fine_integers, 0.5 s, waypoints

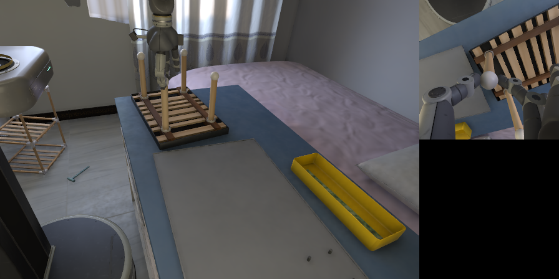R 488 162 1023, 0 0 -100, 29 96 0, 27, tips 0 -27 175, 30 111 168, 0 23 178, -30 111 168. Base. Camera 406 -676 1366, 25 78 -57, 96 -25 7
48773,16213,102300,-4540,-31042,18,2665,0,-2652,17547,3034,11077,16801,0,2343,17779,-3034,11081,16802,0,0,0

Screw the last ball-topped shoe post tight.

48718,16219,102279,-20051,-24126,-2,1217,0,-1563,17173,3034,9853,17446,0,626,17113,-3034,9745,17516,13,4,0
